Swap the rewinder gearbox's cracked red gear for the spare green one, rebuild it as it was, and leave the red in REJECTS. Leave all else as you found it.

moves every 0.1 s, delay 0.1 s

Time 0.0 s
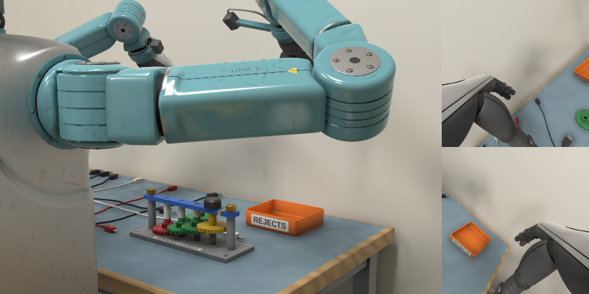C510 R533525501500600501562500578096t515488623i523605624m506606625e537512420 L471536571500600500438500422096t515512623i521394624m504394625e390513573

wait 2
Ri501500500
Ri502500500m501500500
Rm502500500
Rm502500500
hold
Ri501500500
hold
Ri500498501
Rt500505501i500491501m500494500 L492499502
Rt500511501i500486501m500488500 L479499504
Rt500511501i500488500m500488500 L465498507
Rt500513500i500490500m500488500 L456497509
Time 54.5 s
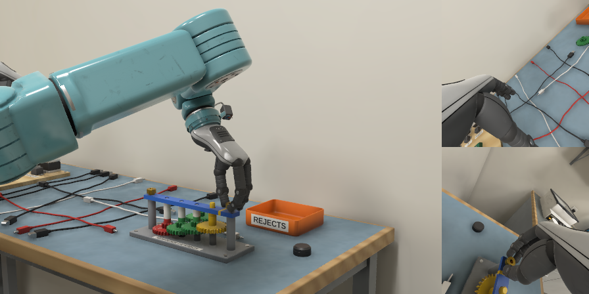C510 R503567498500600500556500417013t515530624i524559625m506558625e495501451 L387541569500600500438500422096t515512623i521394624m504394625e312533559

R499499500500449500500t501510498i499498499m500497498e510488472
R499499500500443500500t501515496i499495498m500495497
R499500500500443500500t501516495i499493497m499493496
R500499500500443500500t501517495i499491497m499492496
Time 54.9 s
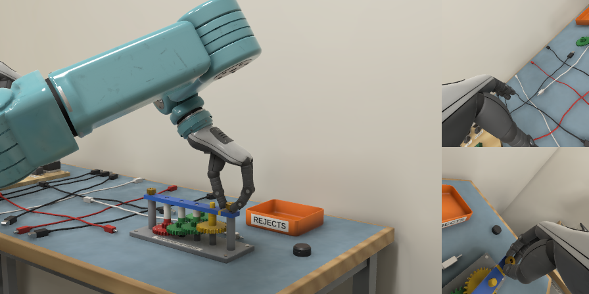C510 R503567498500600500594500465010t516533624i523558625m506557625e498497441 L387541569500600500438500422096t515512623i521394624m504394625e312533559

R500499500500443500500t501516495
R500499500500443500500t501517494i498490496m500492496
R500499499500443500500e509514447
R499499499501445500500
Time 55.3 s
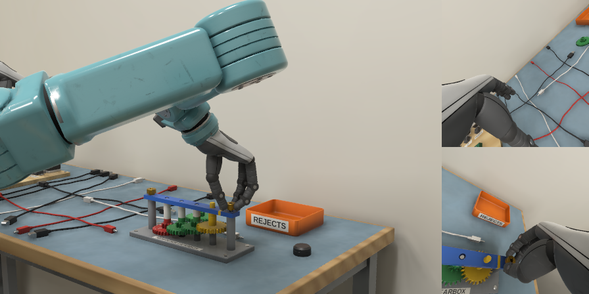C510 R503568498500600500590501545007t516534624i524558625m506556624e505500420 L387540569500600500438500422096t515512623i521394624m504394625e312533559

R499499499501449500500
R499499499500454500500
R500499500500458500500e500507488
R500499500500460500500t500515495i497489496m500491496
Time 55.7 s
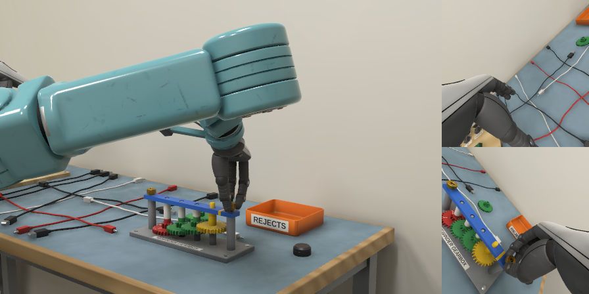C510 R503568498500600500536500593007t516535623i525559625m506557625e506506404 L387541569500600500438500422096t515512623i521394624m504394625e312533559

R500499500500461500500e504518501 Le500500500
R500499500500460500500e506527507 Le500500500
R500500499499456500500e506528517
R500500499499450500500
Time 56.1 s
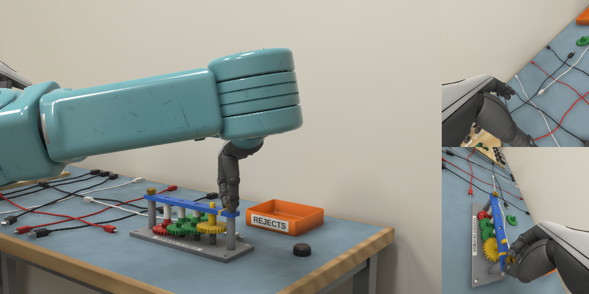C510 R503567499500600500479500598008t516535624i524559625m507557625e508513404 L387541569500600500438500422096t515512623i521394624m504394625e312533559

R500500499499446500500
R500499499499444500500
R500499499499442499500e495503556
R500499499499442499500
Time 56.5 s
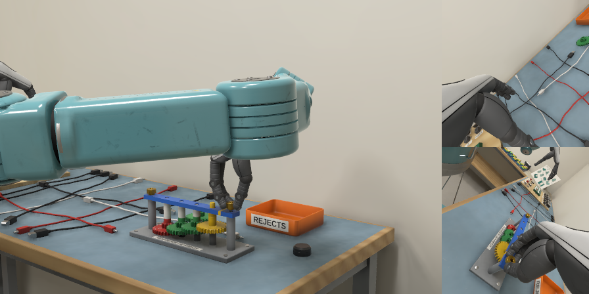C510 R503567499500600500418500557008t515535624i524559625m507557625e509520419 L387541569500600500438500422096t515512623i521394624m504394625e312533559

R500498499499453500500
R500499499500475500500
R500499499500492500500t501514496i498491497m499492497
Rt501510497i499492498m499494498
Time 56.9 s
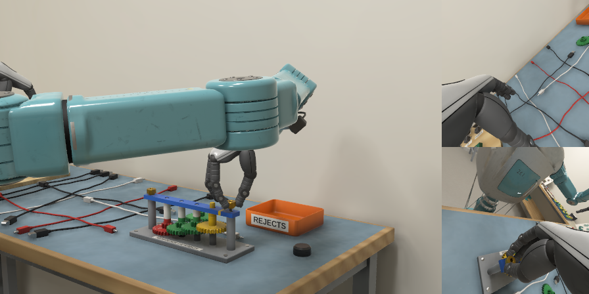C510 R503566499499600501400499498008t515535624i524558625m507557625e505520437 L387541569500600500438500422096t515512623i521394624m504394625e312533559

Rt501513496i498492497m499493497
Rt502516494i498490496m500492496
R501496499500503499500t502517494m500491496e501494498
R501490500500507499500t502515495i498491497m500492497
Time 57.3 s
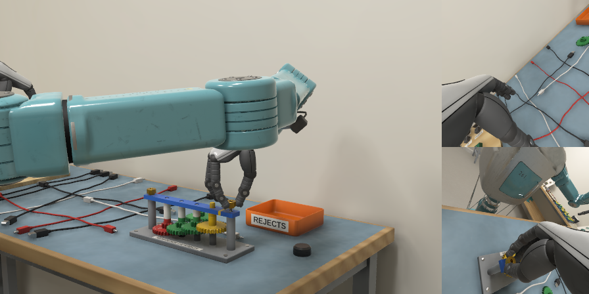C510 R503566499499600500400499496008t514534624i524557625m506556625e505520438 L387541569500600500438500422096t515512623i521394624m504394625e312533559

R500488500500518500500t502513495i498492497m500493497
R499489500500528500500t501511496i498493497m500494497
R498489500500534500500
R495488500501535500500t502514496e506492464
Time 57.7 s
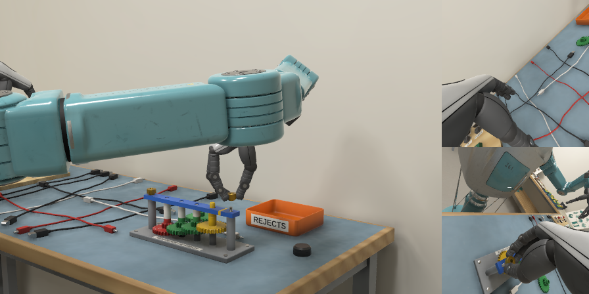C510 R503562498500600500402500520008t515534624i524557625m507556625e507518431 L387541569500600500438500422096t515512623i521394624m504394625e312533559

R490492501501535501500t502513496e504493464
R485497501501535501500t502515495i498492497m499494497e502495464
R482503501500535501500t502517494i498491497m499493497e500495467
R480508501500535501500t502518494
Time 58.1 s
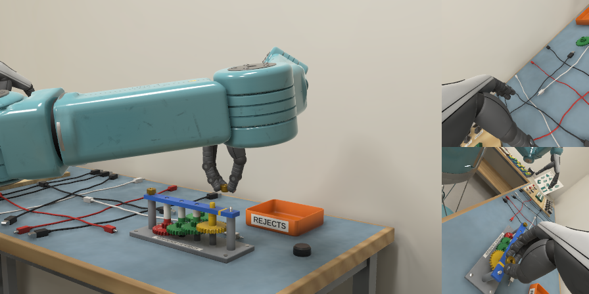C510 R499559499501600500424500565008t515533624i524557625m506556625e508515416 L387540569500600500438500422096t515512623i521394624m504394625e312533559

R479511501500535501500
R479512502501535501500i498490496
R479511502501535501500
R478511501500535501500
